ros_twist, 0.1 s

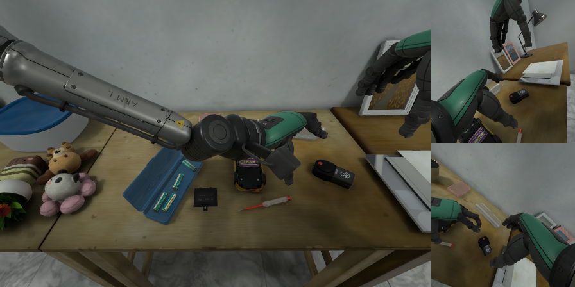R 505 -233 254, 9 0 -100, 99 11 9, 88, tips 15 -5 124, 21 98 125, 4 98 126, -12 99 122, -28 99 105. L 496 -139 148, 11 -58 -81, -69 54 -48, 96, tips 15 12 123, 23 -102 126, 6 -106 125, -10 -40 66, -21 -39 59. Base. Head 5 25. Camera 223 7 416, 74 7 -67, 8 -100 -2

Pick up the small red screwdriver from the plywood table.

right_twist: {linear: {x: 0.000, y: 0.000, z: 0.000}, angular: {x: 0.00, y: 0.00, z: 0.00}}
right_gripper: {position: 0.089}
right_thumb: {thumb_x: 0.000, thumb_y: 0.000, thumb_z: 0.000}
right_index: {index_x: 0.000, index_y: 0.000, index_z: 0.000}
right_middle: {middle_x: 0.000, middle_y: 0.000, middle_z: 0.000}
right_ring: {ring_x: 0.000, ring_y: 0.000, ring_z: 0.000}
right_little: {little_x: 0.000, little_y: 0.000, little_z: 0.000}
left_twist: {linear: {x: 0.076, y: -0.027, z: -0.018}, angular: {x: -0.18, y: 0.36, z: 1.02}}
left_gripper: {position: 0.096}
left_thumb: {thumb_x: 0.000, thumb_y: 0.000, thumb_z: 0.000}
left_index: {index_x: 0.000, index_y: 0.000, index_z: 0.000}
left_middle: {middle_x: 0.000, middle_y: 0.000, middle_z: 0.000}
left_ring: {ring_x: 0.000, ring_y: 0.000, ring_z: 0.000}
left_little: {little_x: 0.000, little_y: 0.000, little_z: 0.000}
cmd_vel: {linear: {x: 0.000, y: 0.000}, angular: {z: 0.00}}
head: {pan: 0.00, tilt: 0.00}
